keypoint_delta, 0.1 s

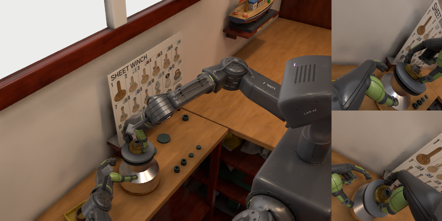R -101 803 868, 0 100 1, -72 -1 70, 59, tips 15 10 124, 24 83 125, 6 84 125, -10 40 66, -21 40 59. L -145 873 816, 62 42 66, 73 -2 -68, 88, tips 15 4 124, 24 -98 125, 6 -99 125, -10 -40 66, -22 -39 59. Base. Camera 979, 0 61 79, 100 0 0

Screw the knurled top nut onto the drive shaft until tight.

R500501500498499503505500497t500501500i500500500m500500500r500500499l500499501 L501500501502500497496500503t500501500i500499500m500500500r500500500l501500500 B500500500
